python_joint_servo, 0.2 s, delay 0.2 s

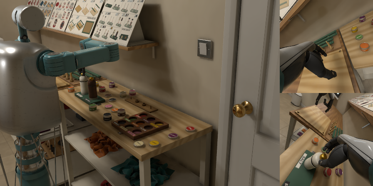R joints 101 16 -90 96 83 -54 15, 480 73 160, 0 0 -100, 39 92 0, 34, tips 15 22 125, 24 71 125, 7 71 125. L joints 6 65 24 128 64 -87 33, 428 400 174, 1 -10 -100, -99 -10 0, 43, tips 15 -7 125, 15 -86 125, 6 -44 74. Torso joints 268. Base. Camera -679 -1354 656, 73 60 -34, 63 -78 -4
right.servo_j([1.756, 0.284, -1.571, 1.668, 1.441, -0.950, 0.263])
right.gripper.move(0.034)
right.move_thumb(0.015, 0.022, 0.125)
right.move_index(0.024, 0.071, 0.125)
right.move_middle(0.007, 0.071, 0.125)
left.servo_j([0.102, 1.132, 0.425, 2.241, 1.124, -1.518, 0.580])
left.gripper.move(0.043)
left.move_thumb(0.015, -0.007, 0.125)
left.move_index(0.015, -0.086, 0.125)
left.move_middle(0.006, -0.044, 0.074)
torso.move(0.268)
base.move(0.000, 0.000, 0.000)

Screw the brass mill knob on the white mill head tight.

right.servo_j([1.746, 0.288, -1.565, 1.665, 1.453, -0.943, 0.232])
right.gripper.move(0.031)
right.move_index(0.024, 0.066, 0.125)
right.move_middle(0.007, 0.067, 0.126)
left.servo_j([0.103, 1.133, 0.424, 2.241, 1.124, -1.517, 0.580])
left.move_middle(0.006, -0.044, 0.075)
